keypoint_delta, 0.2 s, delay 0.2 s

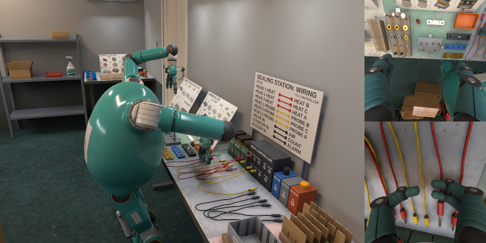R 138 728 1339, 7 98 -20, -31 21 93, 21, tips 0 -19 129, 12 19 131, -12 19 131. L -59 397 1692, 0 100 0, 31 0 -95, 126, tips 0 75 145, 12 -74 147, -12 -74 147. Base. Camera 733, 0 34 94, 100 -1 0

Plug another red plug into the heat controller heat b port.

R503462497498505510494501519t500500500i500500500m500501500 L500500500
